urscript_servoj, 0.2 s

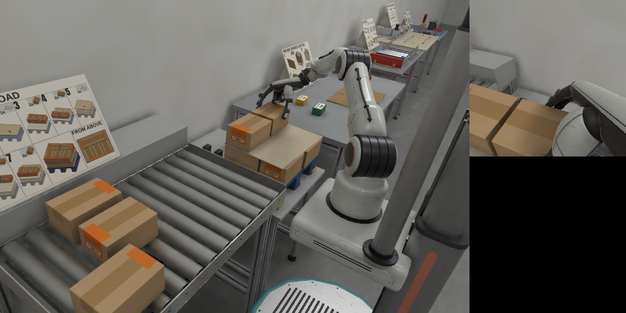R joints 55 56 57 -106 -87 141, 600 -443 183, 1 48 -88, 100 1 2, 112, tips 20 1 177, 33 134 178, 8 134 178, -14 61 79, -31 59 72. Torso joints 505. Base. Camera -65 935 816, 45 -73 -51, -82 -56 9
servoj([0.9671, 0.9706, 0.9923, -1.8425, -1.5135, 2.4650])
rq_move(46)
set_thumb([0.020, 0.001, 0.177])
set_index([0.033, 0.134, 0.178])
set_middle([0.008, 0.134, 0.178])
set_ring([-0.014, 0.061, 0.079])
set_little([-0.031, 0.059, 0.072])
set_torso([0.505])
set_base([0.000, 0.000, 0.0000])

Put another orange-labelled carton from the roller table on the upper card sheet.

servoj([0.9673, 0.9737, 0.9991, -1.8456, -1.5002, 2.4506])
rq_move(74)
set_thumb([0.022, 0.034, 0.177])
set_index([0.033, 0.118, 0.179])
set_middle([0.008, 0.117, 0.177])
set_ring([-0.015, 0.060, 0.079])
set_little([-0.030, 0.059, 0.072])
set_base([0.000, 0.000, -0.0001])
